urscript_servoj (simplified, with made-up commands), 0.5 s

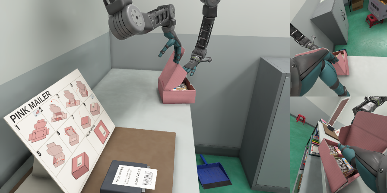R joints -29 52 -40 57 -37 61 12, -7 -396 870, 0 30 -95, -3 95 30, 30, tips 56 104 74, 27 143 97, 4 153 102, -17 144 97. L joints -26 2 -79 105 -17 -85 -35, -35 -133 1070, 13 35 -93, 31 88 38, 96, tips 15 12 123, 22 -105 125, 4 -106 125, -13 -107 121. Torso joints 695. Base. Camera -695 817 1358, 60 -69 -40, -75 -66 1
right: servoj([-0.5027, 0.9053, -0.6946, 0.9912, -0.6472, 1.0695, 0.2164])
right: rq_move(176)
right: set_thumb([0.056, 0.104, 0.074])
right: set_index([0.027, 0.143, 0.097])
right: set_middle([0.004, 0.153, 0.102])
right: set_ring([-0.017, 0.144, 0.097])
left: servoj([-0.4483, 0.0273, -1.3779, 1.8297, -0.2910, -1.4826, -0.6058])
left: rq_move(0)
left: set_thumb([0.015, 0.012, 0.123])
left: set_index([0.022, -0.105, 0.125])
left: set_middle([0.004, -0.106, 0.125])
left: set_ring([-0.013, -0.107, 0.121])
set_torso([0.695])
set_base([0.000, 0.000, 0.0000])

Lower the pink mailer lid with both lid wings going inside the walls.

right: servoj([-0.5942, 1.0541, -0.6564, 1.1978, -0.6642, 1.0091, 0.1201])
right: rq_move(177)
right: set_thumb([0.056, 0.104, 0.075])
right: set_middle([0.004, 0.152, 0.103])
right: set_ring([-0.017, 0.145, 0.097])
left: servoj([-0.4485, 0.0263, -1.3783, 1.8288, -0.2912, -1.4824, -0.6054])
left: set_index([0.022, -0.106, 0.124])
left: set_ring([-0.013, -0.107, 0.122])
set_base([0.000, 0.000, 0.0001])
